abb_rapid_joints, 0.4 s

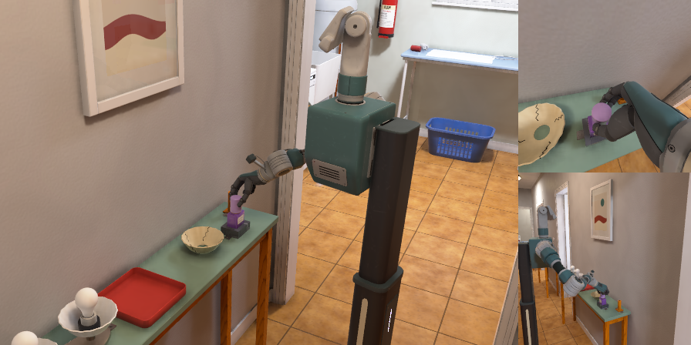R joints 39 49 -74 117 8 -61 113, 498 -76 925, 19 45 -87, 91 -40 -1, 37, tips 17 19 124, 23 71 125, 6 70 124, -10 43 56, -22 41 51. Torso joints 824. Base. Camera -619 1264 1787, 56 -73 -40, -79 -62 4
MoveAbsJ [38.6,49.3,-74.0,116.6,7.9,-61.1,113.0], vmax, fine, tool0;
g_MoveTo 36.8;
Set_thumb [17.1,18.7,124.4];
Set_index [23.5,71.0,125.1];
Set_middle [5.7,70.0,124.2];
Set_ring [-9.8,42.6,55.9];
Set_little [-22.1,41.4,50.6];
Set_torso [823.7];
Set_base [0.0,0.0,0.0];

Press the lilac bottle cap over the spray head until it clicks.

MoveAbsJ [40.1,52.6,-74.0,122.4,9.9,-63.7,113.2], vmax, fine, tool0;
g_MoveTo 60.9;
Set_thumb [16.0,6.8,123.9];
Set_index [23.5,86.0,125.2];
Set_middle [5.7,87.0,124.8];
Set_ring [-9.8,39.9,60.5];
Set_little [-22.1,40.3,53.2];
